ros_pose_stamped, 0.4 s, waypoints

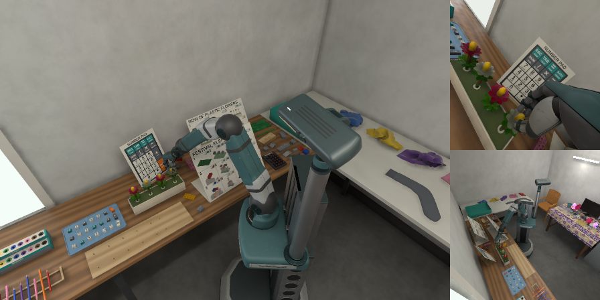R 526 -302 170, 0 0 -100, 82 -57 0, 16, tips 15 32 124, 24 62 125, 6 62 125. Base. Camera 151 690 1192, 6 -75 -66, -100 -6 -3
pose: {position: {x: 0.5262, y: -0.3024, z: 0.1704}, orientation: {x: -0.885, y: -0.465, z: 0.000, w: 0.001}}
gripper: {position: 0.0156}
thumb: {thumb_x: 0.0152, thumb_y: 0.0315, thumb_z: 0.1238}
index: {index_x: 0.0243, index_y: 0.0621, index_z: 0.1255}
middle: {middle_x: 0.0059, middle_y: 0.0622, middle_z: 0.1253}
base: {forward: 0.0000, left: 0.0000, turn_left: 0.000}

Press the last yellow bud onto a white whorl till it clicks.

pose: {position: {x: 0.5262, y: -0.3021, z: 0.1702}, orientation: {x: -0.885, y: -0.465, z: 0.001, w: 0.000}}
gripper: {position: 0.0069}
thumb: {thumb_x: 0.0152, thumb_y: 0.0345, thumb_z: 0.1248}
index: {index_x: 0.0237, index_y: 0.0522, index_z: 0.1256}
middle: {middle_x: 0.0069, middle_y: 0.0592, middle_z: 0.1256}
base: {forward: -0.0001, left: 0.0000, turn_left: 0.000}
